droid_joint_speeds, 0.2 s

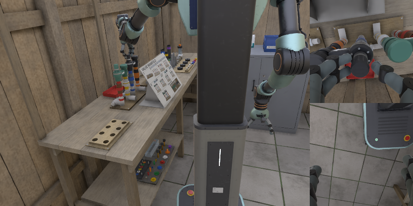R joints -40 0 92 0 -52 -90, 119 -235 750, 0 0 -100, 0 100 0, 126, tips 0 -75 146, 12 74 147, -12 74 147. L joints 38 35 61 28 -103 -43, 555 525 1091, 0 0 -100, -90 44 -1, 31, tips 0 25 145, 12 -24 146, -12 -24 146. Torso joints 918. Base. Camera -932 138 1451, 89 14 -43, 11 -99 -8

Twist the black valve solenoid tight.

[0.00, 0.00, 0.00, 0.00, 0.00, 0.00, 0.00, 0.000, 0.000, 0.000, 0.000, 0.000, 0.000, 0.000, 0.000, 0.000, -0.01, -0.01, 0.03, -0.01, -0.01, 2.18, 0.75, 0.000, 0.000, 0.000, 0.000, 0.000, 0.000, 0.000, 0.000, 0.000, 0.000, 0.000, 0.000, 0.00]
